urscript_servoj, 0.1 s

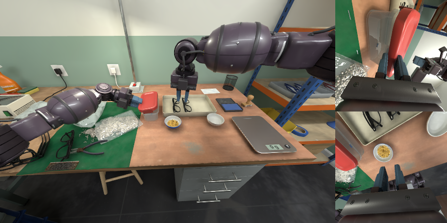R joints 130 58 -83 96 -82 86 82, 749 -86 169, 1 0 -100, -28 -96 0, 20. L joints 90 55 -46 70 132 -62 12, 848 123 81, 1 -92 -40, 0 -40 92, 19. Torso joints 70. Camera 348 -4 412, 78 -4 -62, -5 -100 0
servoj([2.2699, 1.0188, -1.4543, 1.6812, -1.4326, 1.4932, 1.4373]) # right
rq_move(201) # right
servoj([1.5784, 0.9548, -0.8074, 1.2207, 2.2992, -1.0753, 0.2164]) # left
rq_move(203) # left
set_torso([0.070])

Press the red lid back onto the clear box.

rq_move(255) # left
